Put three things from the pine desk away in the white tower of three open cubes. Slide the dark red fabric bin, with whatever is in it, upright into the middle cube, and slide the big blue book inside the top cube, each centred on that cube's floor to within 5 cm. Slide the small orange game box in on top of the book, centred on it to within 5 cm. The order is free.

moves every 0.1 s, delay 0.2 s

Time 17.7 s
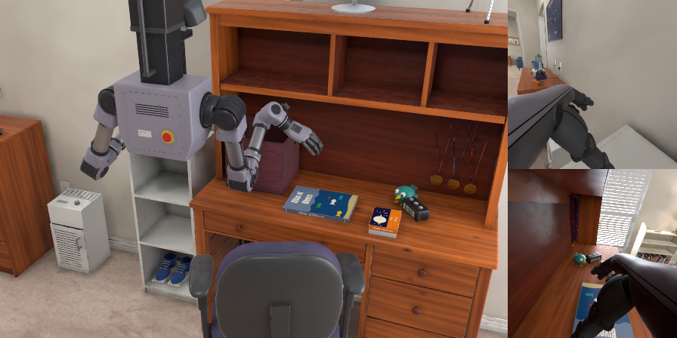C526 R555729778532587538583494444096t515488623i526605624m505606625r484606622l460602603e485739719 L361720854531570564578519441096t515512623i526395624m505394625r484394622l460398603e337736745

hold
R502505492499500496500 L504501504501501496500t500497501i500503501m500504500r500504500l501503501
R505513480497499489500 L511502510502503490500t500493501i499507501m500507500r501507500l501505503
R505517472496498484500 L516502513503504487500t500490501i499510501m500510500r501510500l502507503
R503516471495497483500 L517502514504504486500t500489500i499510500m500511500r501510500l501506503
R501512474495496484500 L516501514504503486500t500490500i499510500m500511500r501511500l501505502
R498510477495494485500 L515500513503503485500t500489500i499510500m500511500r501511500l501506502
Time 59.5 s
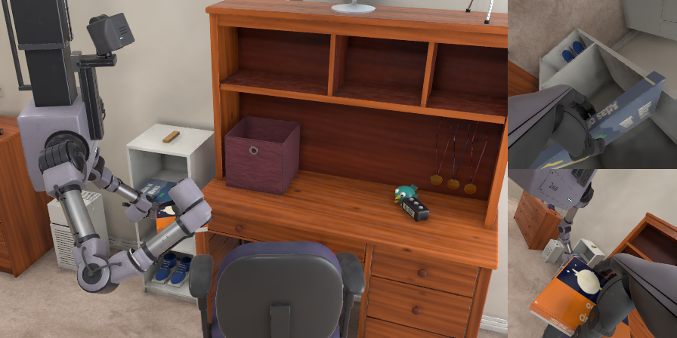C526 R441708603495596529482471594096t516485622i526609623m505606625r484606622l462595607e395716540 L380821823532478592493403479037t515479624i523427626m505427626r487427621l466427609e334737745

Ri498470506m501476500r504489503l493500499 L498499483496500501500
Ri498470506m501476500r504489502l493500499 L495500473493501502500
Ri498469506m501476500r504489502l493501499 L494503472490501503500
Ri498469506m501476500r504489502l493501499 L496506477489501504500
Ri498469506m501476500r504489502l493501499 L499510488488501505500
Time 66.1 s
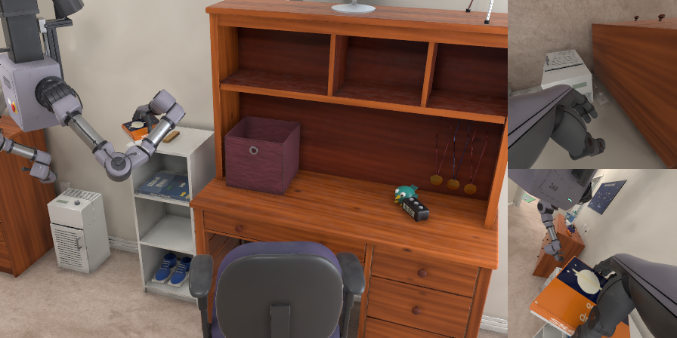C526 R382709781481596523439471574096t516485622i526609623m505606625r484607622l462595607e372716704 L226808886482490598502401490037t515479625i523427626m505427626r487427621l466427609e194724813

Ri499469506m502476500r504489502l490501498 B498514507
Ri499470506m502476500r504489502l490500498 B499507503
Ri499470506m502476500r504489503l490500498
Ri499470506m502476500r504489503l490500498
Ri499470506m502476500r504489503l490501498
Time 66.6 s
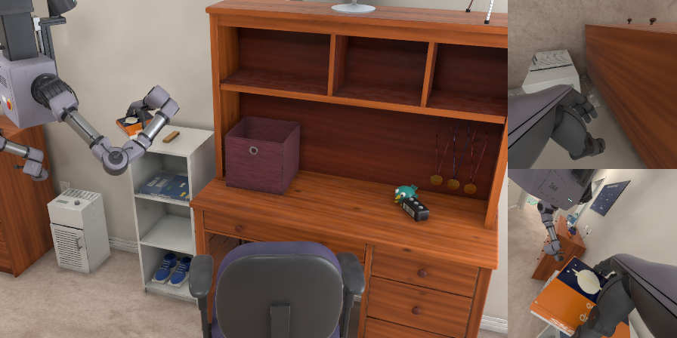C526 R374709793481596522437470571096t516485622i526609623m505606625r484606622l462595607e367716715 L215807892478490597502401490037t515479625i523427626m505427626r487427621l466427609e186724817

Ri499470506m502476500r504488502l490501498
Ri499470506m502476500r504488502l490501498
Ri499469506m502476500r504489502l490500498
Ri499469506m502476500r504489502l490500498
Ri499470506m502476500r504489502l490500498
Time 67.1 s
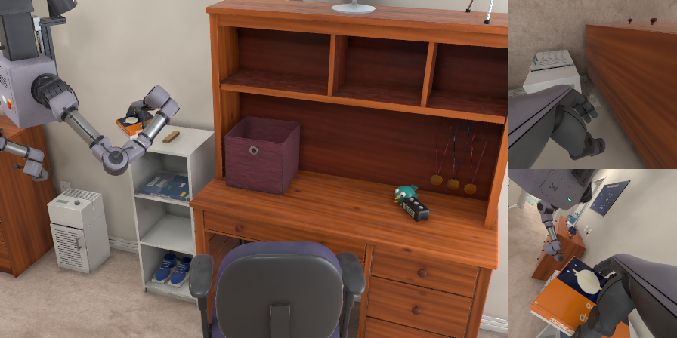C526 R374708792481596522437471572096t516485622i526609623m505606625r484606622l462595607e367716714 L215808892478490597502400490037t515479625i523427626m505427626r487427621l466427609e186724817

Ri499470506m502476500r504489502l490501498
R500500500i499470506m502476500r504489503l490501498
R500515502499505500500i499470506m502476500r504489503l490501498 L494498499502502505500
R500537505497513500500i499470506m502476500r504489503l490500498 L486495499505505511500
R498549506496517499500i499470506m502476500r504488502l490500498 L482493496507507514500
R498551507496518499500i499470506m502476500r504488502l490500498 L483492495507508514500
R500552508496519499500i499469506m502476500r504488502l490501498 L487491495507509514500
R500552508497519499500i499469506m502476500r504489502l490501498 L488491495507509515500
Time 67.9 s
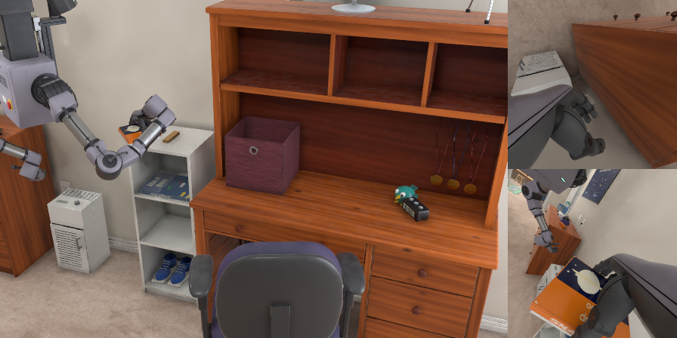C526 R374722794484596521448474582096t516485622i526609623m505606625r484607622l462595607e361718707 L211805891487481597515402483037t515479625i523427626m505427626r487427621l466427609e186723815

R499551507497519499500i499470506m502476500r504489503l490501498 L490491493507510515500
R499551507496519499500i499470506m502476500r504489503l490500498 L493492492506510514500
R500552508496519498500i499470506m502476500r504489503l489500498 L496492491506510514500
R500551509496518498500i499470506m502476500r504488502l489500498 L497492491505511513500
R499551508496518499500i499470506m502476500r504488502l489501498 L499493489505511513500
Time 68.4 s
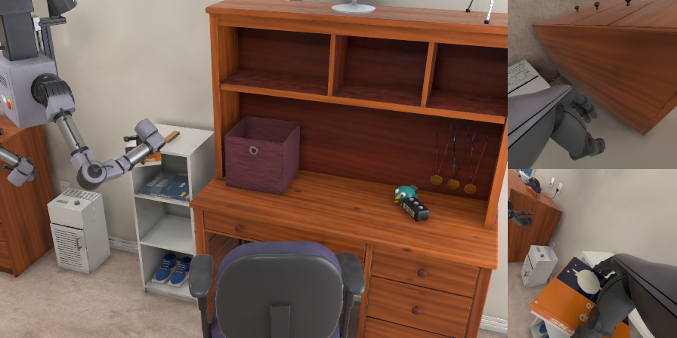C526 R374750798492598518480481596096t516485622i526609623m505606625r484607622l462595607e345726702 L206800888511469594535413467037t515479625i523427626m505427626r487427621l466427609e187722809

R499551508497519499500i499469506m502476500r504488502l489501498 L501493487505512513500
R500551508496519499500i499469506m502476500r504489502l489501498 L504494486505513513500
R500552509496518499500i499470506m502476500r504489502l489500498 L505495484504513513500
R502546514497516499500i499470506m502476500r504489503l489500498 L507496483503513512500
R504541518497513499500i499470506m502476500r504489503l489500498 L509497481503514512500
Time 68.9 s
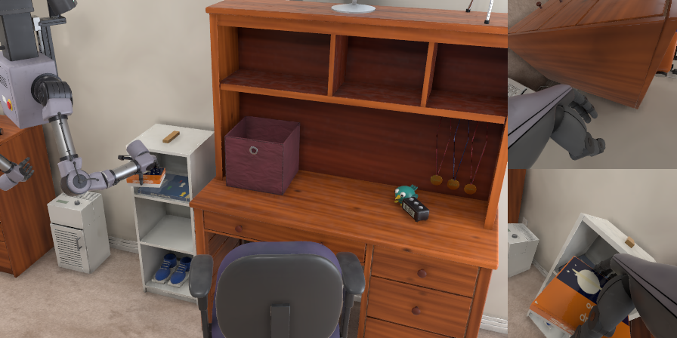C526 R374778802499599511513489598096t516485622i526609623m505606625r484606622l462595606e327737709 L207796881540467586546427450037t515479625i523427626m505427626r487427621l466427609e187720803

R507532525498509499500i499470506m502476500r504489503l489500498 L510499480503514511500
R511525533499505499500i499470506m502476500r504488502l489500498 L511499478503515511500
R514520538i499470506m502476500r504488502l489501498 L512500476502515511500
R514517540500501499500i499469506m502476500r504488502l489501498 L513501474501516510500
R514515539i499469506m502476500r504489502l489501498 L514502472501516509500
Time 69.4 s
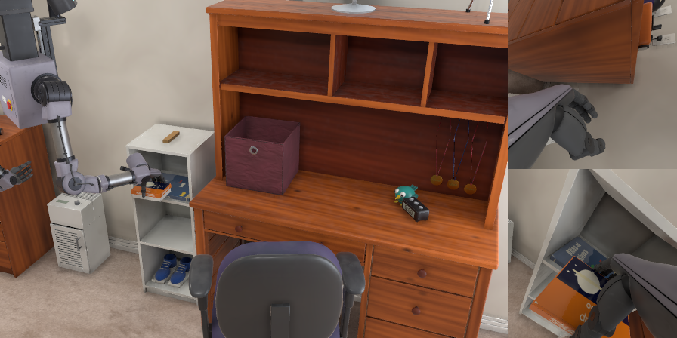C526 R377799813502600507533493594096t516485622i526609623m505606625r484607622l462595607e318745727 L213795870566474570546440434037t515479625i523427626m505427626r487427621l466427609e188717798

R513514538i499470506m502476500r504489503l489500498 L513503469501516509500
R511512530i499470506m502476500r504489503l489500498 L513504468500516509500
R508509521i499470506m502476500r504489503l489500498 L514505466500517508500
R505508515i499470506m502476500r504488502l489500498 L514505462499518508500
R504507512t496519503i500477506m502485501r503491502l493501499 L514505461499518507500
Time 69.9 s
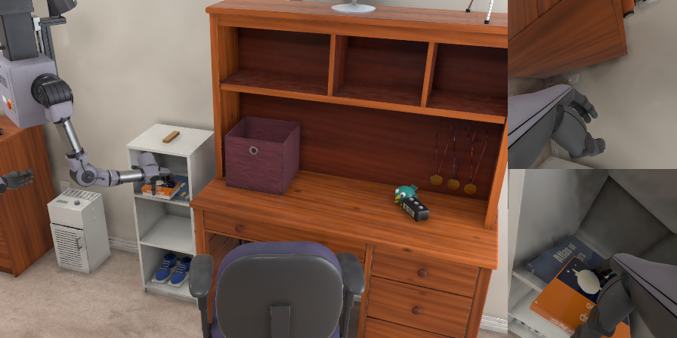C526 R385808833502600507534493594096t516485622i526609623m505606625r484607622l462595607e324746749 L221797854587487547535448422037t515479625i523427626m505427626r487427621l466427609e190715792

R503505509t498508502i500488504m501490501r502495501l496500499 L513505460498518507500
Rt500501500i500499500m500500499r500501500l500501500 L512506459498517506500
R501501500t500501500i500499500 L508504470498512504500
Rt500501501i500499500m500501500r500501500 L503501487
Rt500499500i500500499m500501500r500500499 L500500498500502500500
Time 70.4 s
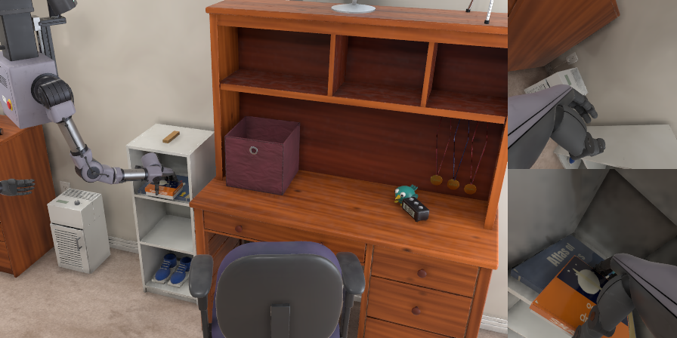C526 R387811839502600507534493594096t516483621i527611622m505607625r484607622l462595607e327745755 L229800831599500517515449415037t515479625i523427626m505427626r487427621l466427609e191712787

Ri500501499m500502499r500502499
Rt500499500i501505497m500505497r500504497l499504498
Rt500495497i501508495m500508495r499509494l498511494
Rt499491494i501509494m500510493r499509493l497514491
Rt499492495i501506496r499507495l498510493
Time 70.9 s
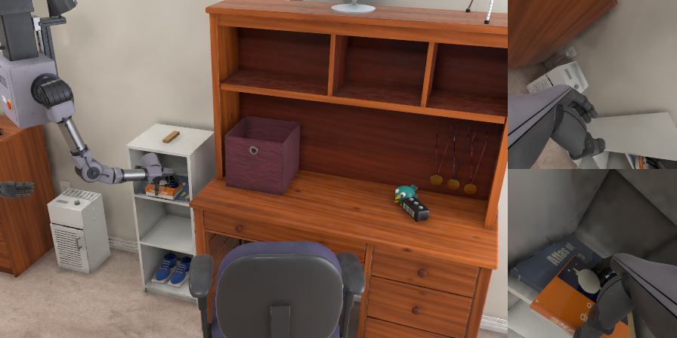C526 R387811838502600506534493594096t516480620i527613620m505610624r483610620l461597606e327745755 L230801827599501512511449415037t515479625i523427626m505427626r487427621l466427609e191712787

Rt500499498i500501498m500503497l499504497
R500499501502500499500t500499499i500498501m500499500r500500501l499503497
R501495502508500497500i500497502r500499501
R501492503514499496500m500499501
R501492503516499495500
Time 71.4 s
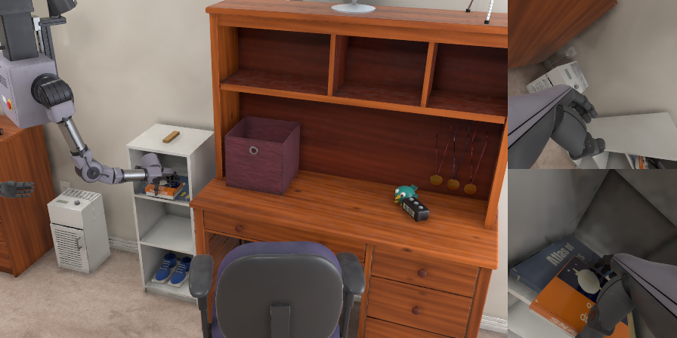C526 R387811839503600508534492594096t516476617i528620615m505619617r483620614l459608599e327745755 L230801827599501512511449415037t515479625i523427626m505427626r487427621l466427609e191712787

R503492505516500494500
R504492509516501494500
R504492512516501494500
R505493515516500494500t499500500
R506494516514500495500
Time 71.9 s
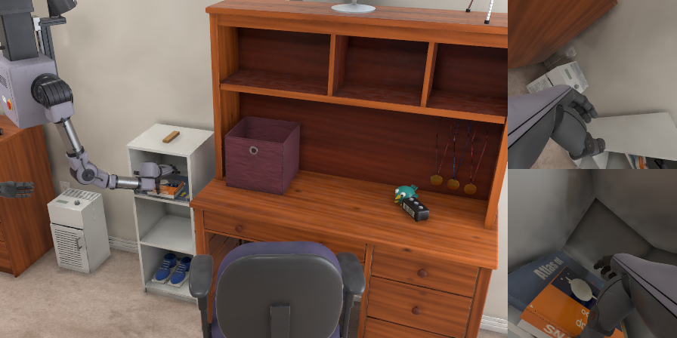C526 R389806842512593535531463588096t516476617i527618617m505618618r483618615l459608599e322746753 L230801827599501512511449415037t515479625i523427626m505427626r487427621l466427609e191712787

R508496519509501496500
R508498523505501497500
R509499526
R508499523
R504499512
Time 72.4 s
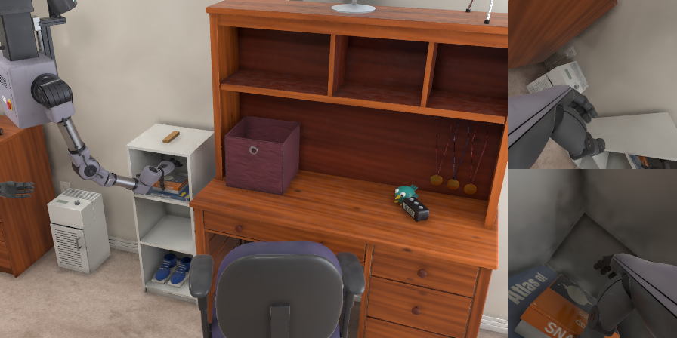C526 R392803853519582554528443577096t515476617i527618617m505618618r483618615l459608599e323744764 L230801827599501512511449415037t515479625i523427626m505427626r487427621l466427609e191712787

hold
hold
R500500500
R499499495t500503501i500497502m500498502r500497502l502493505
R492496475t500506503i499494504m500494504r501493504l502490506
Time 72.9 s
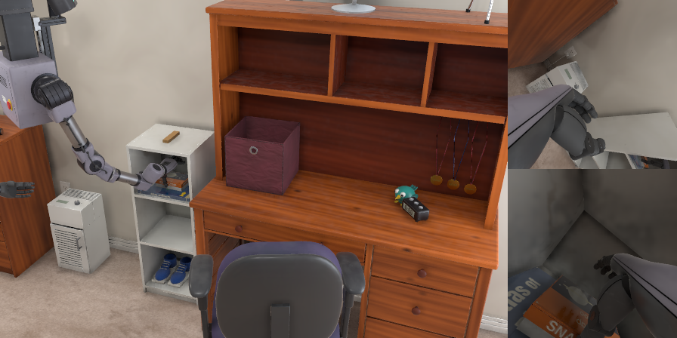C526 R394802859520582554528443577096t515476617i527618617m505618618r483618615l459608599e326742769 L230801827599501512511449415037t515479625i523427626m505427626r487427621l466427609e191712787

R484495455t500509505i499491506m500491506r501490506l502489506
R481494447t500510505i499489506m500489505r501489505l502492504
R481493448t500506503i499489505m500489504r501489503l502493503
R482492450t500504502i499489503m500489502r501489501l502493502
R483492449t500505501i499490501m500490500r501490501l502491502
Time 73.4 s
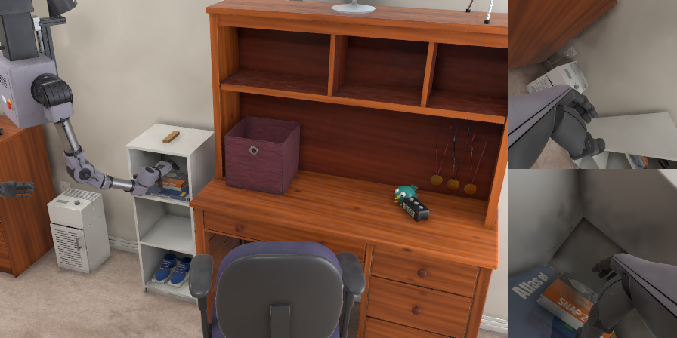C526 R389800843520582553528443577096t515484621i526609623m505610624r484609620l462594607e317746754 L229801827599501512511449415037t515479625i523427626m505427626r487427621l466427609e191712787

R482492449501499501500t500507502i499490500m500490500r501490500
R484490451t500509501i499491499m500490500r501490500l501496500
R489483459501498500500t500510501i499490500m500489500r501490500l501497500
R495474469502496500500t500511500i499490500m500489500r501490500
R502464481502493500500t500511500i499494500m500495500r500495500
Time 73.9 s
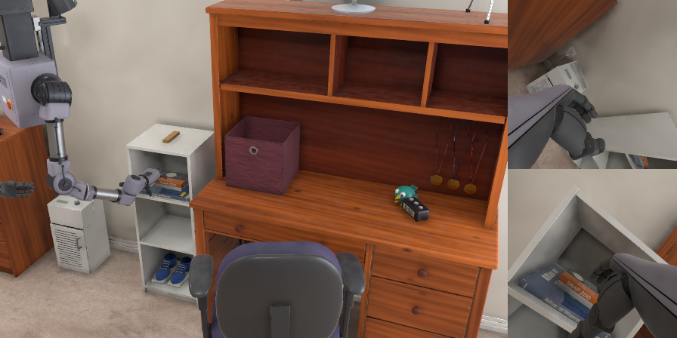C526 R379795816519582554528443577084t515494624i525592625m505593625r485592621l464583610e305745728 L230801827599501512511449415037t515479625i523427626m505427626r487427621l466427609e191712787

R508456490503491500500t500511500i500495500m500495500r500495500
R512451496503490500500t500501500i500499500m500499500
R513449499503490499500t500509500i499493500m500495500
R514448500503490499500t500501500i500499500m500498500
R514447500504490500500t500504500
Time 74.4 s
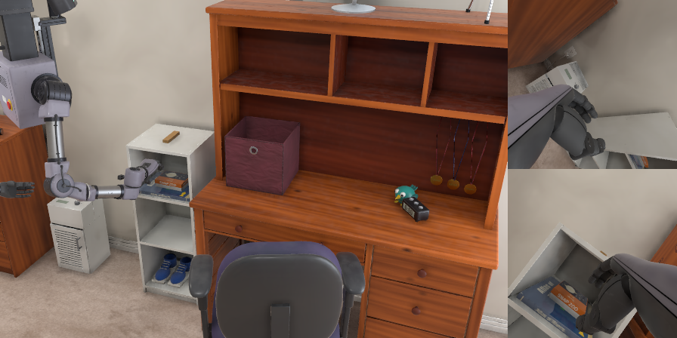C526 R380775806512580559517440578058t515509625i524582625m505582625r486581622l465581610e313739710 L230801827599501512511449415037t515479625i523427626m505427626r487427621l466427609e191712787

R513448499504490500500t500501500
R513447499503490500500
R514448500503490500500
R512455500503491500500
R506475500502495500500
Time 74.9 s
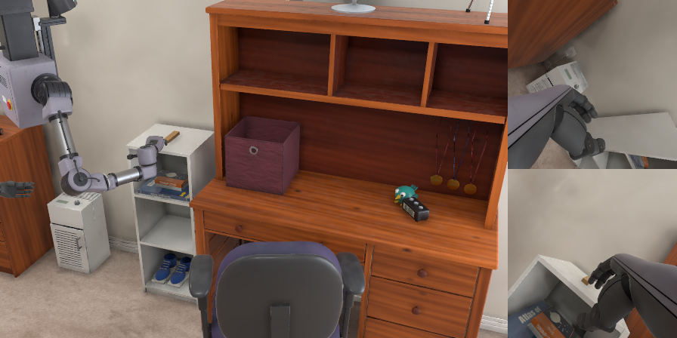C526 R387746806501576565502435576053t515512625i524580625m505580625r486581622l465581610e333731702 L230801827599501512511449415037t515479625i523427626m505427626r487427621l466427609e191712787

hold
hold
R500501500
hold
hold
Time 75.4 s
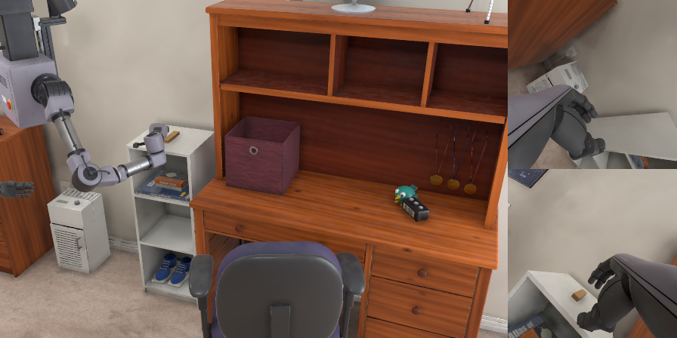C526 R390734806495574567496433574053t515513625i524580625m505580625r486581622l465581610e342727701 L229801827599501512511449415037t515479625i523427626m505427626r487427621l466427609e191712787

R501500500
hold
hold
hold
R500501500 B502496498
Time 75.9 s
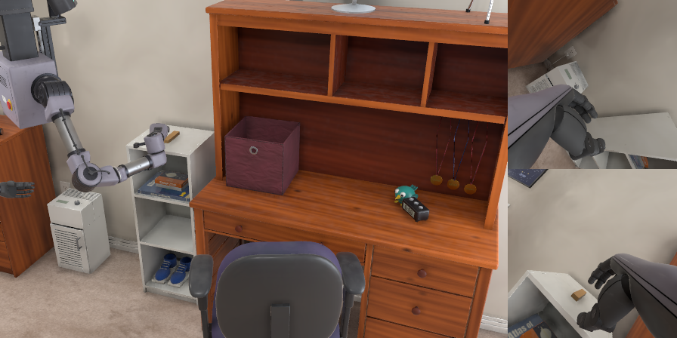C526 R391734806496574567496433574053t515513625i524580625m505580625r486581622l465581610e342727701 L230801827599501512511449415037t515479625i523427626m505427626r487427621l466427609e191712787

B508487492
B515476486
B522466479
B527457474
B531451471
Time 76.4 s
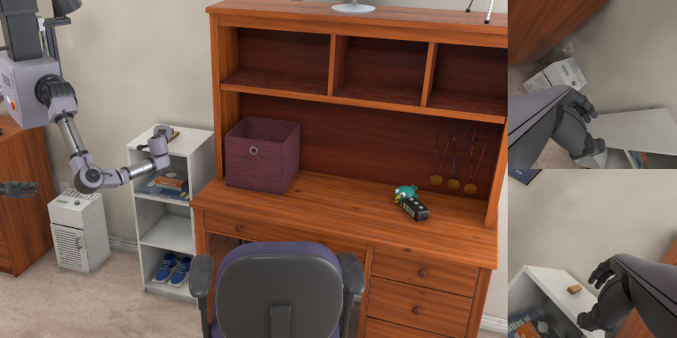C526 R398734800498574567498433574053t515513625i524580625m505580625r486581622l465581610e346727697 L238801826600501509508449414037t515479625i523427626m505427626r487427621l466427609e197712787

B533448469
B533446468
B531449470
B528454473
B524462477
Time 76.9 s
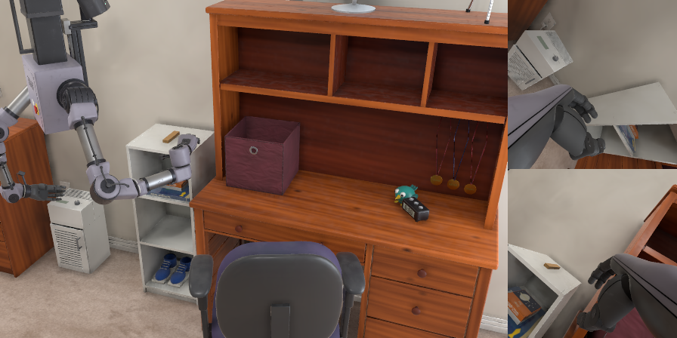C526 R430734772505574567506433574053t515513625i524580625m505580625r486581622l465581610e364727678 L273801816600501498498449414037t515479625i523427626m505427626r487427621l466427609e226712783

B518471482
B512481488
B505492495
hold
hold
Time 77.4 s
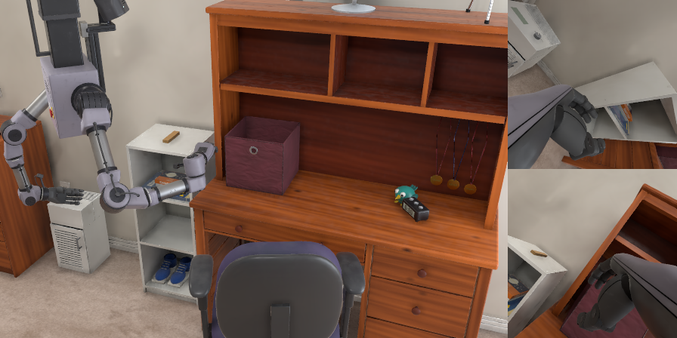C526 R447734754510574566511433573053t515513625i524580625m505580625r486581622l465581610e376727662 L294801808600501491493449414037t515479625i523427626m505427626r487427621l466427609e247712777

hold
hold
hold
hold
hold
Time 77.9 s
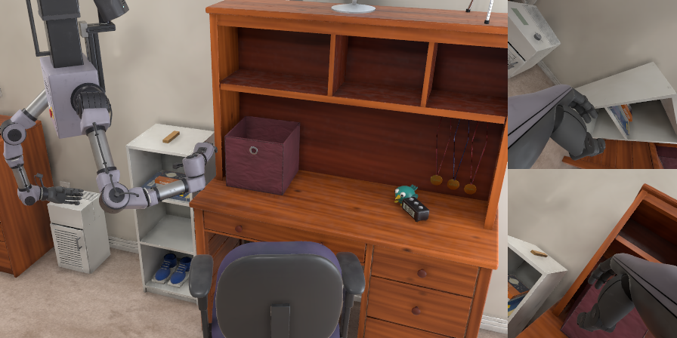C526 R446734754510574566512433573053t515513625i524580625m505580625r486581622l465581610e376727662 L293801808600501491493449414037t515479625i523427626m505427626r487427621l466427609e247712777

R514493511500502500500
R528485523500504500500
R535481530500504500500
R533482528500504500500
R532483527500505499500
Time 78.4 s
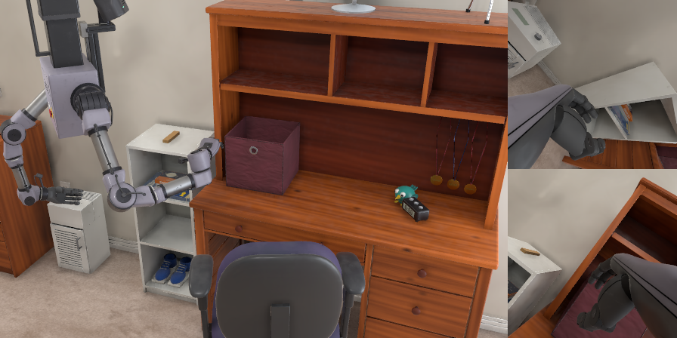C526 R454730761512574566514433573053t515513625i524580625m505580625r486581622l465581610e381730668 L293801808600501491493449414037t515479625i523427626m505427626r487427621l466427609e247712777

R533483527500505499500
R533483527500505500500
R533482527500505500500
R532482527500505499500
R533483527500505499500
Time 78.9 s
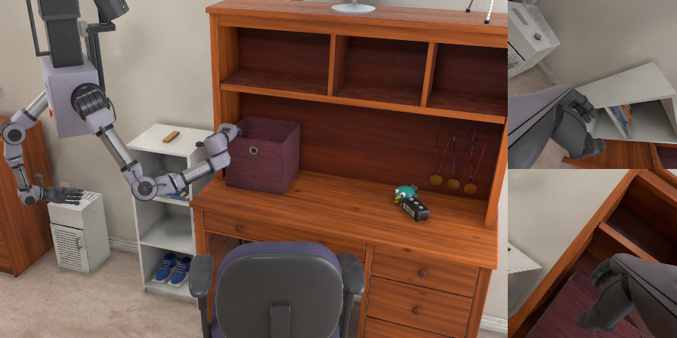C526 R472721776517574565520433571053t515513625i524580625m505580625r486581622l465581610e397732690 L293801808600501491493449414037t515479625i523427626m505427626r487427621l466427609e247712777

R533483527500505499500
R531483526500504499500
R519490516
R506497504
R500501499500501500500
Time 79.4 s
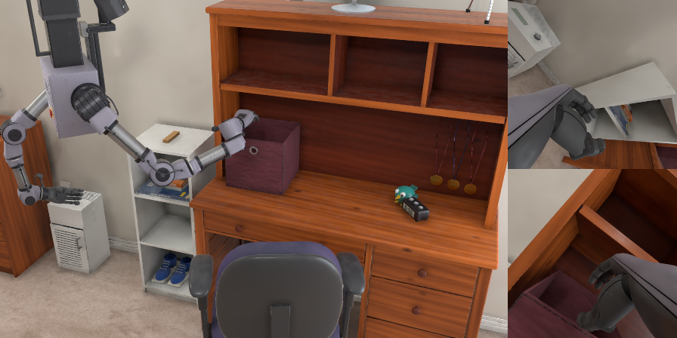C526 R489711790522574563525433570053t515513625i524580625m505580625r486581622l465581610e410726709 L293801808600501491493449414037t515479625i523427626m505427626r487427621l466427609e247712777

hold
hold
hold
hold
R499500500
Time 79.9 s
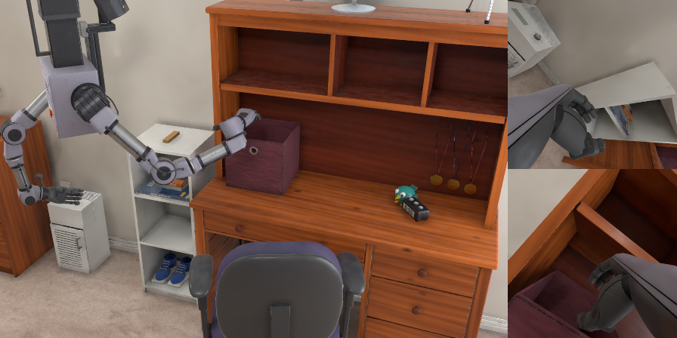C526 R490711790523574563525433570053t515513625i524580625m505580625r486581622l465581610e411725710 L293801808600501491493449414037t515479625i523427626m505427626r487427621l466427609e247712777

R498500500
hold
hold
hold
R502517504
R504533507499500500500
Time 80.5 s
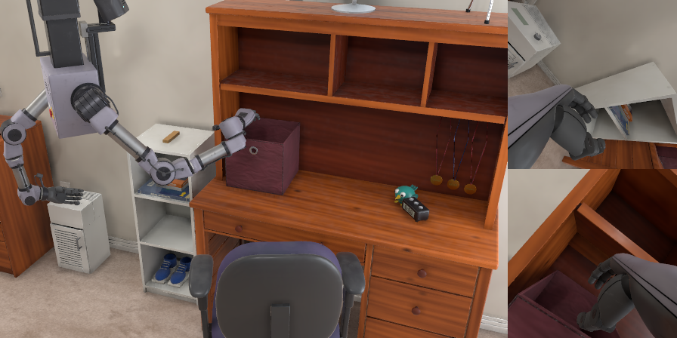C526 R489712790523574563525433570053t515513625i524580625m505580625r486581622l465581610e411725710 L293801808600501491493449414037t515479625i523427626m505427626r487427621l466427609e247712777

R503538507
R503535505t500502500i500498500m500498500r500498500
R502532502t500505500i500495500m500495500r500495500l501497500
R500529501
R499528500t500505500i500495500m500495500r500495500
